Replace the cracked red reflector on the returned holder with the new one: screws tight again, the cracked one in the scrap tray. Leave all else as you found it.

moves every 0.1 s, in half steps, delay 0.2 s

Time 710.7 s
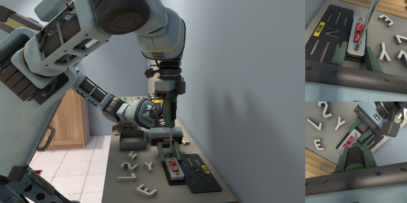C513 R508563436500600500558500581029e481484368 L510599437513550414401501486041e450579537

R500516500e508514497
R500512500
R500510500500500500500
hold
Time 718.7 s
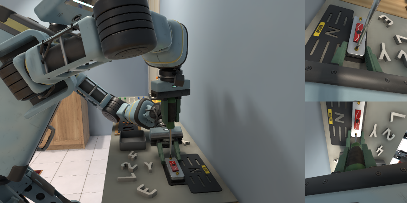C513 R509564435500600500414500449029e485497363 L510599437513550414401501486041e450579537

R502508502500394498500
R502510502500394498500
R500510502500392498500e504514499
R500510502500392498500e504516497
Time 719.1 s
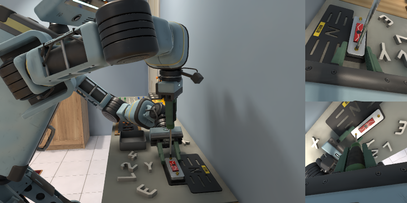C513 R509564436500600500476500403029e486500363 L510599437513550414401501486041e450579537

R500508500500400500500e504516499
R500498500500438500500
R500490500500484500500
R500488498500538500500
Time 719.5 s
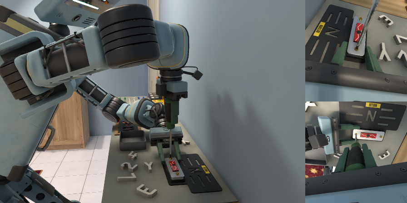C513 R509564436500600500547500412029e486502363 L510599437513550414401501486041e450579537

R500494498500582500500
R500500498502600502500e496490501
R500500498502604502500
R500500498500604502500e498494500
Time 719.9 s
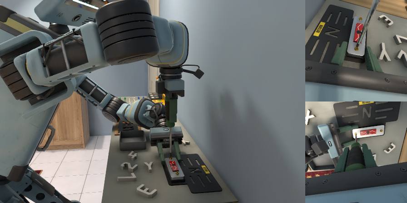C513 R509562436500600500511500401029e486500363 L510599436513550414401501486041e450579537

R498498500500604502500
R498500500500604502500
R498498498500604500500e496488501
R498498498500604500500
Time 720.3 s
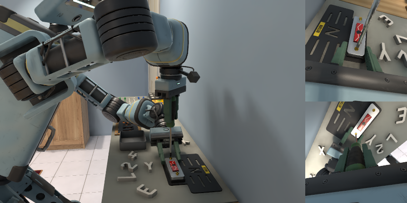C513 R509562435500600500437500423029e485498363 L510599436513550414401501486041e450579537

R498500500502604502500e496490501
R498500502502606502500
R500500500500606500500e496486503
R500500500500604500500
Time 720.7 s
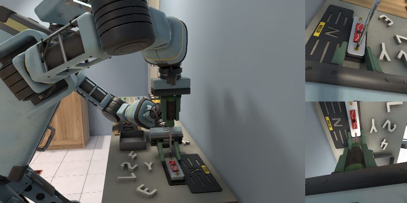C513 R508563435500600500400500491029e484495363 L510599436513550414401501486041e450579537

R498500502500604502500e496486503
R498500502502604502500
R500500502500604502500e497486505
R500498502500604502500
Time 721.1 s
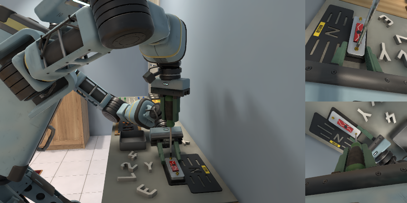C513 R508563436500600500424500565029e483492364 L510599437513550414401501486041e450579537

R500500502500604500500
R498498502500604500500e495484507
R498500502500604502500
R502500502502604502500
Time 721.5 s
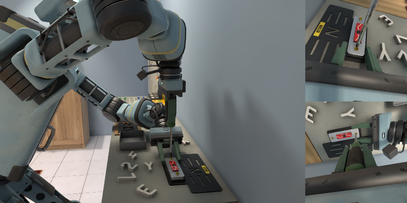C513 R508563436500600500493500600029e482488366 L510599436513550414401501486041e450579537

R502498502502604500500e494480509
R502498502500604502500
R502502500500598502500e496482511
R500510500500560500500
